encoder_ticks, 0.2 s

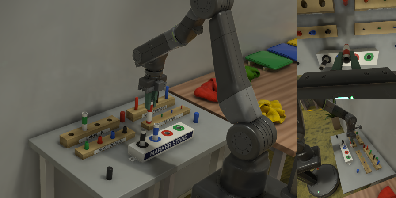R joints -1 37 90 0 53 1, 536 -55 147, 0 0 -100, 1 -100 0, 20. Torso joints 492. Base. Camera -517 1135 960, 60 -67 -44, -72 -69 8
2035,2464,3077,2049,2650,2055,20,492,0,0,2048

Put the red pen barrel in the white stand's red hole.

2062,2426,3156,2047,2612,2029,16,492,0,0,2048
